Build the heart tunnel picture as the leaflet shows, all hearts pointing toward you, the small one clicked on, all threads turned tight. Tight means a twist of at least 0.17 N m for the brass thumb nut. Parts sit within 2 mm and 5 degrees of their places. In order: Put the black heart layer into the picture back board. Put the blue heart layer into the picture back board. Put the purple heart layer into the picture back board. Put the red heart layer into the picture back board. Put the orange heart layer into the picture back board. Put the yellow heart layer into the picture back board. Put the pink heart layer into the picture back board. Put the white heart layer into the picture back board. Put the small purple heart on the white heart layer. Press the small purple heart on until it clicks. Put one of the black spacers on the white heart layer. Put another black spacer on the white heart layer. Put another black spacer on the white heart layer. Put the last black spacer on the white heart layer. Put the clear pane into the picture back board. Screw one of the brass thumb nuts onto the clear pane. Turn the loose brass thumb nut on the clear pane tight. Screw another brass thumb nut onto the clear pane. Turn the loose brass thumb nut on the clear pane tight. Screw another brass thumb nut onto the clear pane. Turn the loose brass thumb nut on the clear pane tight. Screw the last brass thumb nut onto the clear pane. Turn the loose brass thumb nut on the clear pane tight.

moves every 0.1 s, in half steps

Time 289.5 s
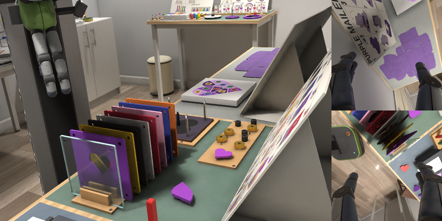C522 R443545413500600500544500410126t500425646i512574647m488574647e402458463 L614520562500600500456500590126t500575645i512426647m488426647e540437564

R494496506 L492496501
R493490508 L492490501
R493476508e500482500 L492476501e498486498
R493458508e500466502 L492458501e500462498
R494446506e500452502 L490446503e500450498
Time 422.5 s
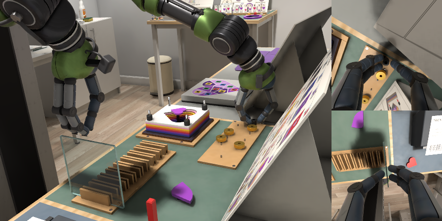C522 R458564401497600494451493413007t500487645i512511647m488511647e378508437 L551600476497600509600504492015t500517646i512484647m488484647e471499511

hold
hold
hold
Lt500495500i500505500m500506500
hold
Lt500495500i500505500m500506500
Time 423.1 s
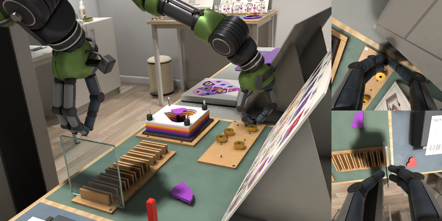C522 R458564401497600494451493413007t500487645i512511647m488511647e378508437 L551600476497600508600503493007t500513646i512488647m488488647e471499510

Lt500495500i500505500m500506500
Lt500499500i500506500m500501500
Lt500497499i500502499m500503499
Lt500494497i500504497m500505497
Lt500492496m500506497
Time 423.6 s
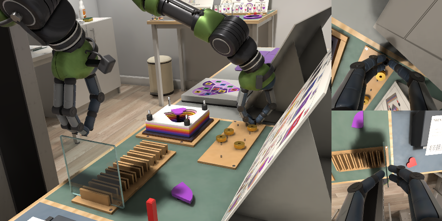C522 R458564401497600494451493413007t500487645i512511647m488511647e378508437 L551600476497600508600504493004t500511646i512490647m488490647e471499510

L500490500t500492497i500505498m500506498
L498470500
L484448507i500506498m500506498
L459428517
L426426531500498500500
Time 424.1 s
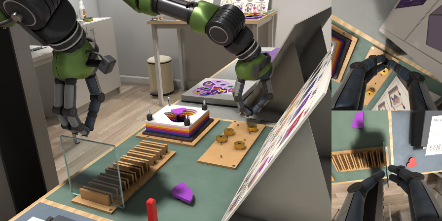C522 R458564401497600494451493413007t500487645i512511647m488511647e378508437 L548592477497600508600503493003t500510645i512490647m488490647e464502514

L395432543500494500500
L372444554500486500500
L362454559500478500500
L358464561500472502500
L358476563500470502500
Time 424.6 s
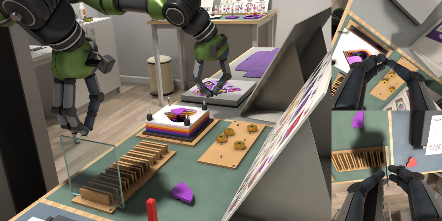C522 R457564402497600494451493413007t500487645i512511647m488511647e378508437 L521581488497600507600503505003t500510645i512490647m488490647e438508530

L358488563502472502500
L362496563502476502500
L382506555502484502500
L415518541
L452522523
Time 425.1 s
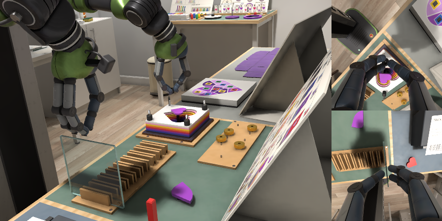C522 R457564402497600494451493413007t500487645i512511647m488511647e378508437 L497582499495600507598503518003t500510645i512490647m488490647e419505545

hold
hold
L498502500
hold
hold
hold
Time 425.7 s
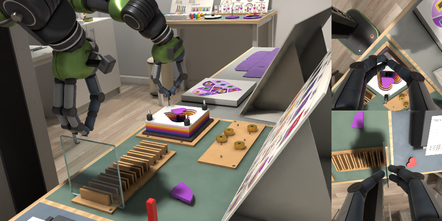C522 R458564401497600494451493413007t500487645i512511647m488511647e378508437 L496583500495600508598504518003t500510645i512490647m488490647e418505547

L498500502
L498508502
L498520502
L498536500
L498544500
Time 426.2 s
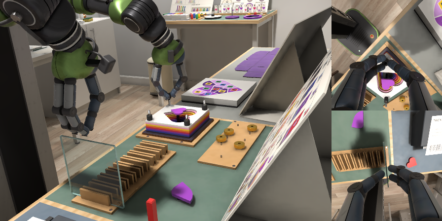C522 R458564401497600494451493413007t500487645i512511647m488511647e378508437 L496586500495600508598504518003t500510645i512490647m488490647e418505546

L498536502
L498520502
hold
hold
hold
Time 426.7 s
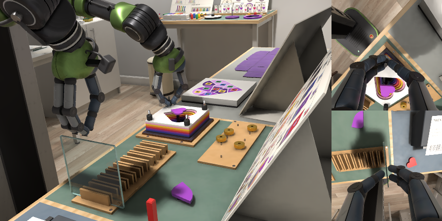C522 R458564401497600494451493413007t500487645i512511647m488511647e378508437 L496591500495600508598504518003t500511645i512490647m488490647e419505545

R498514500 L498500502498500498500t500494498
R498528498500502500500 Lt500497499i500502499m500503499
R498538498 Lt500501500i500499500m500499500
R498538500 L498496500498500500500t500502500i500498500m500498500
R498526502500500500500 L498482500t500503500i500497500m500497500
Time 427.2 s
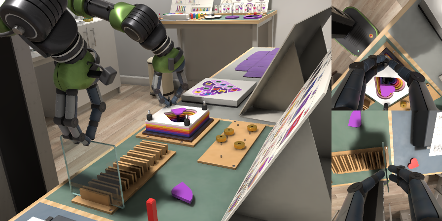C522 R458570401497600494450493414007t500487645i512511647m488511647e379508437 L496591500496600507598503518006t500512646i512488647m488489647e419505546

L498466500502500500500t500504500i500496500m500496500
L500454502t500504500i500496500m500495500
L500452500502500500500
L498466500
hold
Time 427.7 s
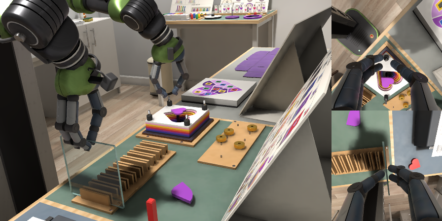C522 R458572401497600494450493413007t500487645i512511647m488511647e379508437 L496583500495600507598503519016t500517646i512484647m488484647e418505547

L498494502
hold
hold
hold
Rt500504500i500495500m500495500 L500498498498480498500t500508500i500492500m500493500
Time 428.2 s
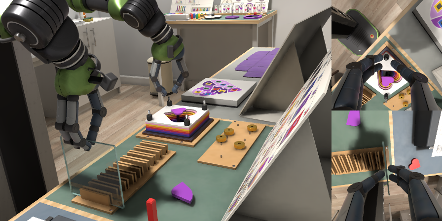C522 R458572401497600494450493413007t500487645i512511647m488511647e379508437 L496582500495600507598503519016t500517646i512484647m488484647e417504547

L500496496494458496500t500516500i500484500m500484500
Rt500504500i500495500m500495500 L503492492490428495500t500523500i500477500m500477500
Rt500501500i500499500m500499500 L503490488488404493500t500526500i500474500m500474500
Rt500510495i500492496m500492496 L505488484486388495500t500527499i500473499m500473499
Rt500520488i500484491m500484491 L505488484486382495500t500527499i500473499m500473499
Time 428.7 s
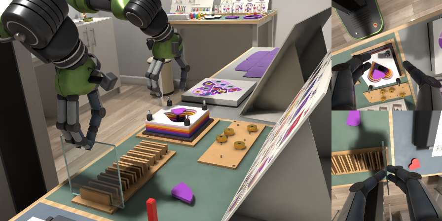C522 R457571401497600494450493413000t500491645i512507647m488507647e379508437 L496581498497600498577503564078t500549646i512453647m488453648e422506544

Rt500527483i500479488m500478488 L507486484486380497500t500526499i500473499m500473499
Rt500525485m500479489 L507486482484378497500t500525495i500474495m500474495
L507486482482376497500t500516496i500484496
L505486482480372499500t500508497i500492497
L505484484476370498500
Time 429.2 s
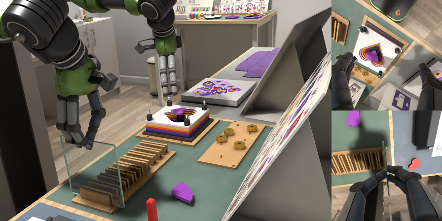C522 R458572401497600494450493413000t500493644i512506646m488506646e379508437 L498578494507599487498514599126t500582642i512420643m488420643e428507537

L505486484472368496500
L505486484470364498500
L505486484470358502500
L507484482473354510500
L507484482479354521500
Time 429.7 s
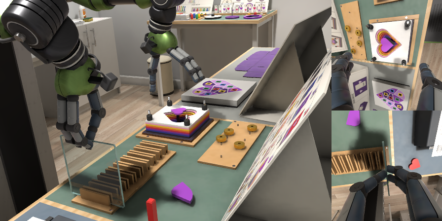C522 R457572401497600494450493413000t500493644i512506646m488506646e379508437 L500575490525595482417530547126t500582642i512419643m488419643e428507536

L507486480484358529500
L507486480486364533500
L507488482488370533500
L505488486490376529500
L505490490500402532500
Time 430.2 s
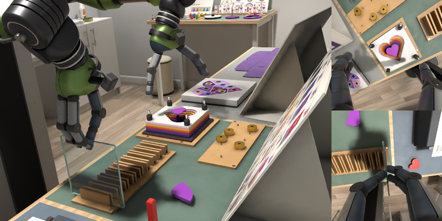C522 R458572401497600494450493413000t500493644i512506646m488506646e379508437 L502573486517598493409513460126t500582642i512419643m488419643e430508533

L503492490506434532500
L502494494506466526500
hold
hold
hold
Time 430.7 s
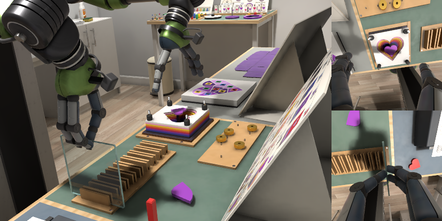C522 R458572401497600494450493413000t500493644i512506646m488506646e379508437 L502572485500600500430500429126t500582642i512419643m488419643e435508531

hold
hold
hold
R500478500 L496496498494506496500
R502454502 L494492496487512489500
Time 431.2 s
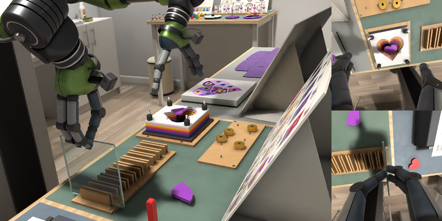C522 R457571401497600494450493413000t500493644i512506646m488506646e379508437 L502572485501600499429500429126t500582642i512419643m488419643e435508531

R505418508502496498500 L489486491477520480500
R512400525506490496500 L485480489470526472500
R534414556517478491500 L483476487464530468500
R556446588525466486500 L481476487460534465500
R575474611531458482500 L483476485460534465500
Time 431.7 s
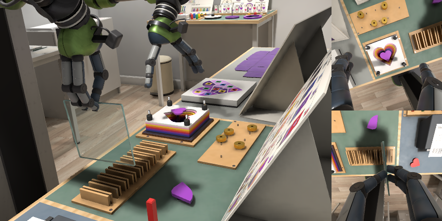C522 R463555409501600501460501409000t500493644i512506646m488506646e381508435 L500568482517596476418501443126t500582642i512419643m488419643e424507535

R582486622535454480500 L483478485460534465500
R584488624537452480500 L485478485460534463500
R584490624537452478500 L483478485460534463500
R582490624537452478500 L483478485460536463500
R582490624537452478500 L483478485460536465500
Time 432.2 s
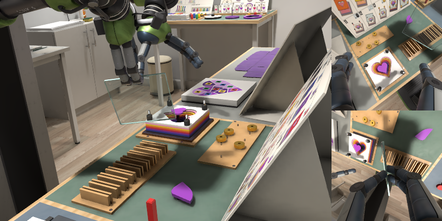C522 R481552435510596528494528404000t500493644i512506646m488506646e392507431 L497563477530578445407510465126t500582642i512419643m488419643e414505537

R580490621535454478500 L485482481460534465500
R577488615533456480500 L490488475464532468500
R554486596525468486500 L498500470473522476500
R529482572517480491500t500523486m500479488 L504510468485514487500
R507486543 L506510476
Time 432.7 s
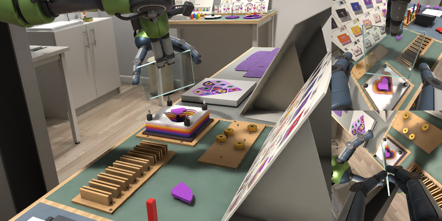C522 R495550457510586549524546414000t500493644i512506646m488506646e408504430 L496561472530557423405523480126t500582642i512419643m488419643e414505535

L501506486
hold
hold
hold
hold
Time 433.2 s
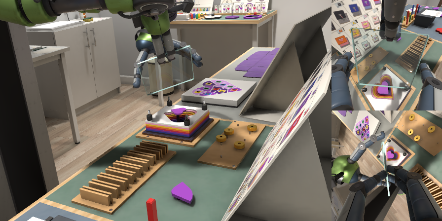C522 R495549460510586551526547416000t500493644i512506646m488506646e408504430 L496562470529556423405523481126t500582642i512419643m488419643e415505536

hold
L498498502498500500500t500494503i500504502m500504502
Lt500487504i500512504m500512504
Lt500487503
Lt500492501i500509502m500508502
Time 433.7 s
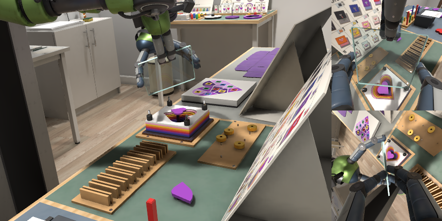C522 R495549460510586551526547416000t500493644i512506646m488506646e408504430 L496562470529555422405523480126t500573645i512427646m488427645e415505536

L498498500t500493502i500506502m500507502
Lt500480506i500516505m500516505
Lt500466507i500526506m500526506
Lt500462506i500529506m500529506
Li500529505
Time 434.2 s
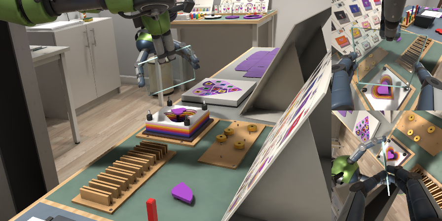C522 R495549460510586551526547416000t500493644i512506646m488506646e408504430 L496562470529555422405523481125t500571645i512428646m488428646e415505536

Lm500530505
Rt500512494i500489495m500489495
R498498502500500498500t500501500i500499500m500499500
Rt500499500i500501500m500501500
R498500502502502496500t500499500i500502500m500502500
R496492496500502498500 L497504510500498502500
R493480486500500500500 L494512530502496502500
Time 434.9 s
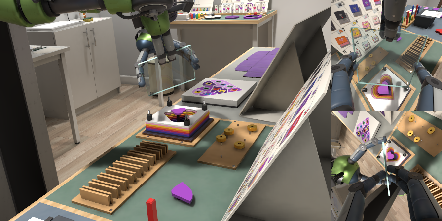C522 R495549460512585551526547416002t500490644i512509646m488509646e407504430 L496562470529555422405523480125t500571645i512429646m488428646e415505535

R484472465496504506500t500500499 L493522540509488511500
R466476440489514509500i500501500m500501500 L498528534521474521500
R447492416481528513500t500499501i500502500m500502500 L503528520530460532500
R432510401477538517500t500498501 L503528512536454538500
R426520397473542516500t500498501 L503526508535450540500
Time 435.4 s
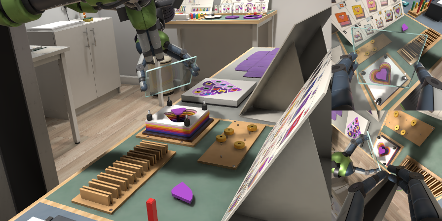C522 R488546447512590542512541409004t500489644i512510646m488510646e400506430 L496568476533571437407512465125t500570645i512428646m488428646e413505536

R425526395473544518500t500498501i500501500m500501500 L505528508535450540500
R425528395471544518500 L507528508535450540500
R425530393471544520500 L507528508537450540500
R425532393471544520500 L507530508537450540500
R425532393471544520500 L510530507537450540500
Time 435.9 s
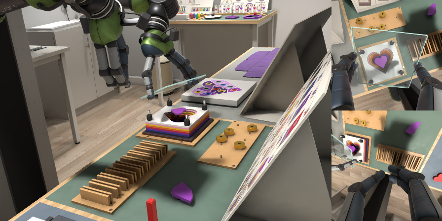C522 R472552424509598520477521405006t500487645i512511646m488511646e385508433 L498575479525592471424500435125t500570645i512428646m488428646e419506538

R428534397471544518500 L507530508535452540500
R432538403473540516500 L507528508536452538500
R447542424477532515500 L505530508532458534500
R465544454485520509500 L506536506524468526500
R483536479 L504532504515480515500
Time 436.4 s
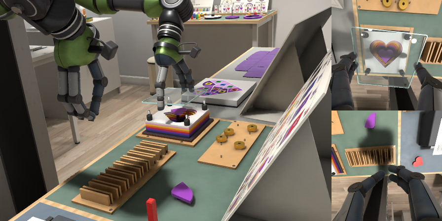C522 R460560405501600502451502413007t500487645i512511646m488511646e379508437 L499582481504600499449501414125t500570645i512428646m488428646e430508534

R494522494 L500520502
hold
R498502500498500500500
hold
hold
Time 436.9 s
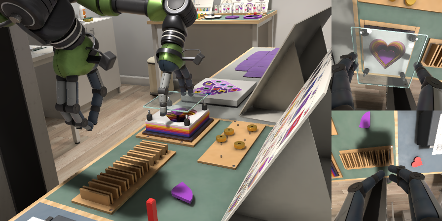C522 R459563404500600500450500413007t500487645i512511646m488511646e378508437 L499585481501600502453503412125t500570645i512428646m488428646e432508533

L500510502498502502500
L502522502
L502532502
L500532500
L498522500
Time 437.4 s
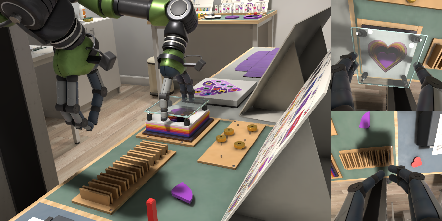C522 R459563404500600500450500413007t500487645i512511646m488511646e379508437 L500589481500600502452501412125t500570645i512428646m488428646e434508532

hold
hold
hold
Lt500473505i500522505m500522505
L500500500502500502500t500491502i500507502m500507502
Lt500501500i500499500m500499500
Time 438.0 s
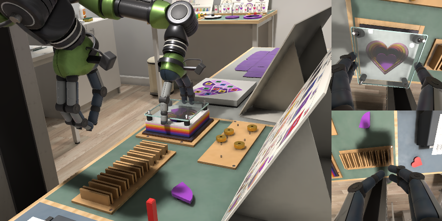C522 R459563404500600500450500413007t500487645i512511646m488511646e379508437 L500591481500600502452502412126t500572645i512428646m488428646e434508532

Lt500502500i500498500m500498500
Lt500503501i500497500m500497500
L498494502t500503500i500497499m500497499
L498476502498500498500t500509496i500493496m500493496
L498456502t500507496i500495497m500495497
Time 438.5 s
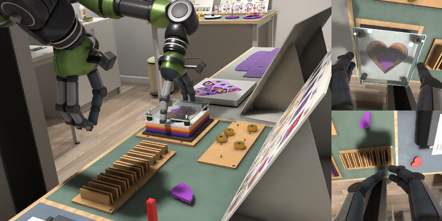C522 R459563404500600500450500413007t500487645i512511646m488511646e379508437 L500589481500600502452502412126t500579643i512421644m488421643e434508532

L498442502
L498440502
L498458502
hold
hold
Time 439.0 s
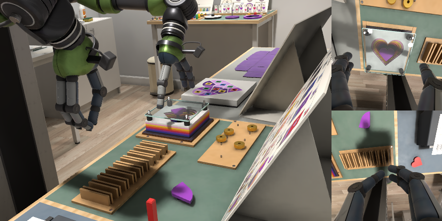C522 R459563404500600500450500413007t500487645i512511646m488511646e379508437 L500580481500600502452502412126t500582641i512419643m488419642e432508533

L500498500
hold
hold
L504498494500494500500t500492504i500507504m500506504
L509498489500490500500t500489504i500511504m500510504
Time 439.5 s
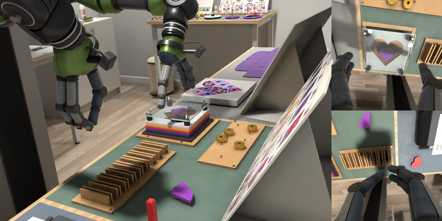C522 R459563404500600500450500413007t500487645i512511646m488511646e379508437 L500580481500600502453502412126t500578643i512422644m488422644e432508533

L515498483500486500500t500490503i500511503m500511503
R498500502 L517498481500484500500t500490501i500510501m500510501
L524498473500480498500t500487500i500513500m500513500
L530498468500474498500t500487500i500512500m500513500
L535500462500470498500t500488500i500512500m500513500
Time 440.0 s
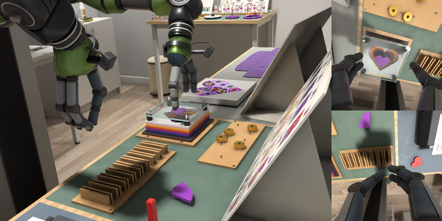C522 R459563404500600500450500413007t500487645i512511646m488511646e378508437 L505580475500600502467502406100t500559645i512442646m488442646e436508531

L539500458500468500500t500488500i500513500m500513500
L541500455500468500500t500487500i500513500m500513500
L543500453500468500500t500488500i500512500m500513500
L543502453500468498500t500488500i500512500m500513500
L543502453500468498500t500488500i500512500m500512500
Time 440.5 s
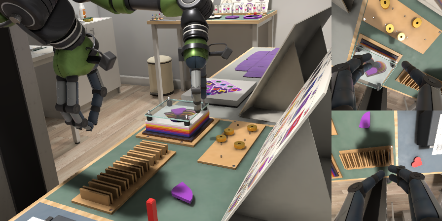C522 R459563404500600500450500413007t500487645i512511646m488511646e378508437 L514580466499600503489503401062t500540645i512461646m488462646e443508526

L543506455500468498500t500488500i500512500m500512500
L543510455500468498500t500488500i500512500m500512500
L543514455500468500500i500508500m500507500
L541518455500468500500t500492498i500506499m500506499
L541520457500468500500t500497500i500503500m500502500
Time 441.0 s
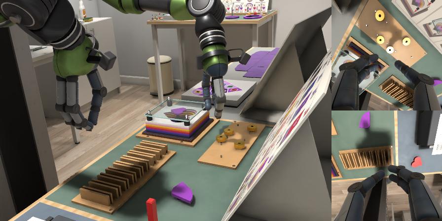C522 R459563404500600500450500413007t500487645i512511646m488511646e378508437 L524583456498600503513504401033t500525645i512474646m488475646e452506520

L539522456500468498500t500494498i500505499m500504499
L537522458500468498500t500484495i500512497m500512497
L537522460498468498500t500499500i500501500m500501500
L535522462500468498500t500492498i500507499m500507499
L530522466500470498500t500508503i500496502m500496502
